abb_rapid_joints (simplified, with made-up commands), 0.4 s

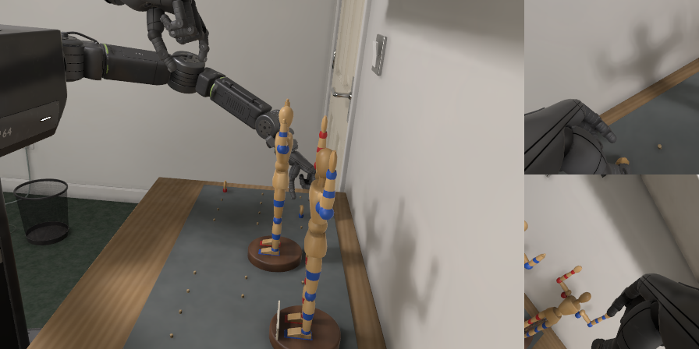R joints 146 45 -116 113 77 -65 53, 539 -168 456, 38 -18 -91, 91 25 33, 18, tips 13 18 105, 13 61 105, 5 36 62, -9 34 55, -18 33 50. L joints 82 45 -104 66 89 -29 36, 675 279 72, 2 -33 -95, -100 -10 1, 17, tips 12 -19 105, 13 -60 106, 6 -36 62, -8 -33 55, -18 -33 50. Torso joints 671. Base. Camera 769 -742 538, -18 91 -38, 97 22 6
T_ROB_R: MoveAbsJ [145.5,45.5,-116.2,112.7,76.5,-64.5,52.9], v10, fine, tool0;
T_ROB_R: g_MoveTo 17.9;
T_ROB_R: Set_thumb [12.6,18.0,104.7];
T_ROB_R: Set_index [12.9,60.8,105.4];
T_ROB_R: Set_middle [5.4,36.3,62.2];
T_ROB_R: Set_ring [-8.5,34.0,55.3];
T_ROB_R: Set_little [-17.9,32.8,49.9];
T_ROB_L: MoveAbsJ [82.2,45.1,-104.1,65.8,89.2,-29.4,35.6], v10, fine, tool0;
T_ROB_L: g_MoveTo 16.6;
T_ROB_L: Set_thumb [12.5,-18.9,104.7];
T_ROB_L: Set_index [12.6,-60.1,105.6];
T_ROB_L: Set_middle [5.6,-36.2,62.4];
T_ROB_L: Set_ring [-8.5,-33.5,55.4];
T_ROB_L: Set_little [-18.1,-33.0,49.6];
Set_torso [671.5];
Set_base [0.0,0.0,0.0];

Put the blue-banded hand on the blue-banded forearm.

T_ROB_R: g_MoveTo 18.2;
T_ROB_R: Set_thumb [12.8,18.0,104.7];
T_ROB_R: Set_index [12.8,60.8,105.4];
T_ROB_R: Set_middle [5.4,36.3,62.0];
T_ROB_R: Set_little [-17.3,32.8,49.3];
T_ROB_L: MoveAbsJ [79.8,44.2,-103.6,63.1,88.8,-26.6,36.6], v50, fine, tool0;
T_ROB_L: g_MoveTo 16.8;
T_ROB_L: Set_index [12.5,-60.6,105.4];
T_ROB_L: Set_middle [5.5,-36.2,62.4];
T_ROB_L: Set_little [-17.5,-33.3,49.8];
